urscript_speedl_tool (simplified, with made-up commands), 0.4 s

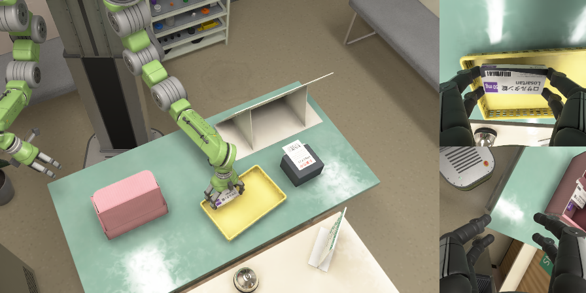R -566 1289 709, 41 91 0, 80 -36 -48, 64, tips 18 -40 147, 18 40 147, -18 41 147, -18 -40 146. L 55 1364 645, 6 99 -10, 84 0 54, 94, tips 19 56 147, 18 -54 147, -18 -54 147, -18 56 147. Base. Camera 2266, 2 85 53, 100 -3 0

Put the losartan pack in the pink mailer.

right: speedl(in_tool([0.000, 0.000, 0.000, 0.00, 0.00, 0.00]), a=5)
right: rq_move(125)
right: set_thumb([0.000, 0.000, 0.000])
right: set_index([0.000, 0.000, 0.000])
right: set_middle([0.000, 0.000, 0.000])
right: set_ring([0.000, 0.000, 0.000])
left: speedl(in_tool([0.148, -0.042, -0.126, 0.00, 0.15, 0.12]), a=5)
left: rq_move(96)
left: set_thumb([0.000, 0.000, 0.000])
left: set_index([0.000, 0.000, 0.000])
left: set_middle([0.000, 0.000, 0.000])
left: set_ring([0.000, 0.000, 0.000])
set_base([0.000, 0.000, 0.000])
